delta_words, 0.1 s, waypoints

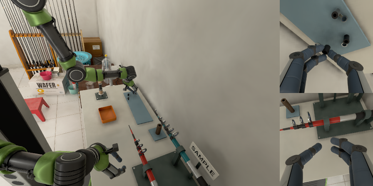R -30 570 266, 61 78 16, 28 -2 -96, 20, tips 0 -19 145, 12 18 146, -12 17 147. L 9 697 927, 41 89 20, -83 27 49, 3, tips 0 11 144, 12 -13 147, -12 -6 144. Base. Camera 747, 5 61 79, 100 -9 0

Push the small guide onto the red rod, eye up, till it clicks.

R near 1 open 1t500500500i500500500m500500500 L right 2 up 2 near 14 tipnear 2 cw 16 close 3t500493497i500511496m500500500 B500500500
